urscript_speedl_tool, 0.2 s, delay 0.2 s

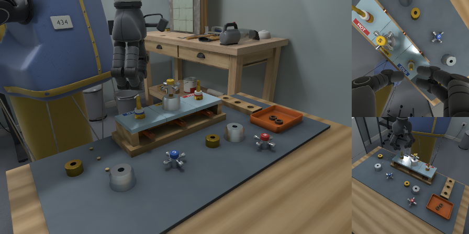R -104 181 570, -1 100 0, -16 0 -99, 24, tips 0 -24 159, 15 23 160, -15 22 160. Camera 1165, -1 43 90, 100 3 0

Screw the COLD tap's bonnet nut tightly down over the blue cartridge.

speedl(in_tool([0.000, 0.000, 0.000, 0.00, 0.00, 0.00]), a=5)
rq_move(56)
set_thumb([0.000, -0.195, 0.037])
set_index([0.000, 0.184, 0.035])
set_middle([0.000, 0.182, 0.035])
